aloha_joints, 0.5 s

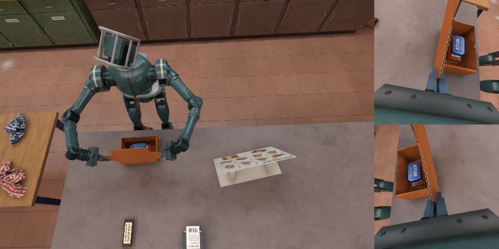R joints 73 39 -56 69 -75 87 -61, 572 -183 158, 2 65 -76, 100 -3 0, 4. L joints 83 38 -73 63 -63 83 -68, 581 168 161, -2 -65 -76, -100 3 -1, 3. Torso joints 426. Base. Camera 965 343 1414, -42 0 -91, 9 100 -4
[1.452, 0.664, -1.277, 1.107, -1.099, 1.442, -1.183, 0.03, 1.274, 0.684, -0.972, 1.199, -1.307, 1.526, -1.070, 0.03, 0.426, 0.000, 0.000, 0.000]

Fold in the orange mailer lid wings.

[1.434, 0.754, -1.283, 1.285, -1.139, 1.312, -0.993, 0.00, 1.234, 0.761, -0.966, 1.362, -1.343, 1.414, -0.879, 0.00, 0.426, 0.000, 0.000, 0.000]
